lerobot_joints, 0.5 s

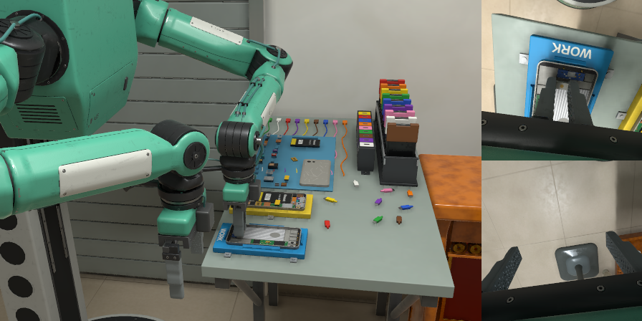R joints 63 79 -79 132 -104 82 -127, 394 -360 149, 0 0 -100, 0 100 0, 110. L joints 67 12 -98 105 65 -84 96, 420 -53 38, 0 0 -100, -1 100 0, 16. Torso joints 692. Base. Camera 626 -1063 666, -18 89 -41, 98 18 -3
{"right_j1.pos": 63.3, "right_j2.pos": 79.2, "right_j3.pos": -78.6, "right_j4.pos": 131.9, "right_j5.pos": -103.8, "right_j6.pos": 82.3, "right_j7.pos": -126.9, "right_grip.pos": 100, "left_j1.pos": 67.2, "left_j2.pos": 12.3, "left_j3.pos": -98.0, "left_j4.pos": 104.6, "left_j5.pos": 65.2, "left_j6.pos": -83.7, "left_j7.pos": 95.8, "left_grip.pos": 14, "t1.pos": 692.0, "forward.pos": 0.0, "left.pos": 0.0, "turn_left.pos": 0.0}

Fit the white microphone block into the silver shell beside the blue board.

{"right_j1.pos": 63.3, "right_j2.pos": 79.2, "right_j3.pos": -78.6, "right_j4.pos": 131.9, "right_j5.pos": -103.7, "right_j6.pos": 82.3, "right_j7.pos": -126.9, "right_grip.pos": 100, "left_j1.pos": 67.2, "left_j2.pos": 12.6, "left_j3.pos": -98.0, "left_j4.pos": 104.9, "left_j5.pos": 65.0, "left_j6.pos": -83.6, "left_j7.pos": 95.8, "left_grip.pos": 13, "t1.pos": 692.0, "forward.pos": 0.0, "left.pos": 0.0, "turn_left.pos": 0.0}
